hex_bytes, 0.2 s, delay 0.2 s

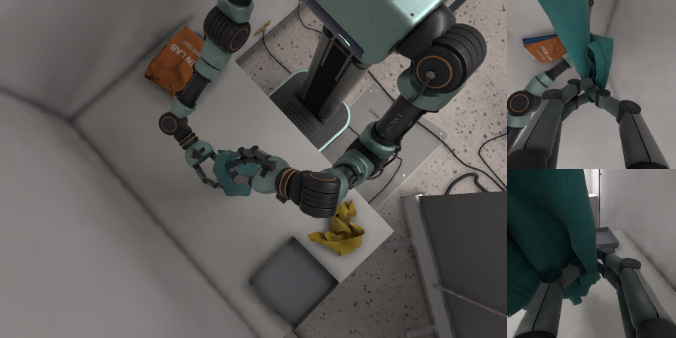R -95 1113 75, 61 24 -76, -78 0 -62, 0, tips 0 -8 147, 12 6 147, -12 6 148. L -40 811 101, -71 62 34, -63 -33 -71, 0, tips 0 3 145, 12 -6 148, -12 -7 145. Base. Camera 1322, 0 99 10, 100 0 0

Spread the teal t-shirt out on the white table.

800800800800800800FFF800800800800800800800800800800800800800800800FFF800800800800800800800800800800800800
